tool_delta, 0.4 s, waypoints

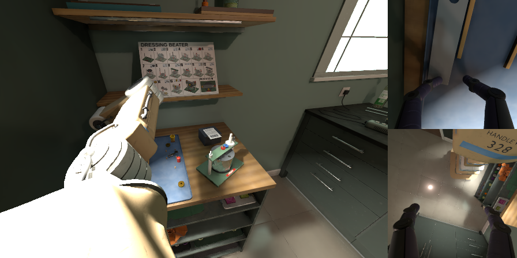R 309 141 -152, 0 100 0, -49 0 87, 126, tips 0 -74 146, 0 74 147. L -335 543 472, 0 100 0, 89 0 45, 40, tips 0 29 146, 0 -27 147. Base. Head 61 31. Camera 568, 0 52 86, 100 0 0

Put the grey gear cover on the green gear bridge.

R500500500500500500500i500500500 L464495501500499500501t500500500i500499500 B500500500 E500499
